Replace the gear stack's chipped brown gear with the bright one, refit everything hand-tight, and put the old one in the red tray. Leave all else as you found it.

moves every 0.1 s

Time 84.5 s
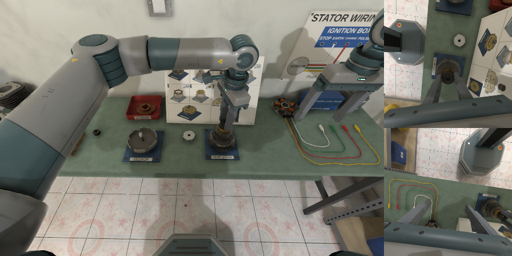C550 R599599339500600500400500502110e658547279 L532620353499600500474500596038e448552342 E500550

hold
hold
L501500499501500499514
L501500499501500499513
hold
hold
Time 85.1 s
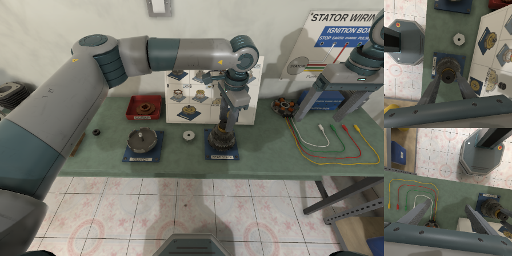C550 R599599339500600500400500502110e657547279 L532621353500600500474500597051e447552342 E500550

L498498499500498500500
L498499499500491500500
L499499499500481500500
L499499499500463500500e503498500
L499499499500446500500
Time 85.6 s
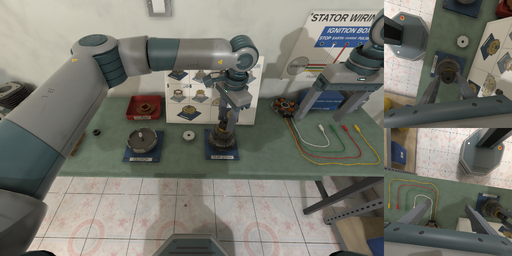C550 R599599339500600500400500502110e657547279 L532621353500600500456500590051e447552342 E500550

L499499499500435500500
L499499499500430500500
L500499499500429500500
L500499499500428500500
L499499499500428499500
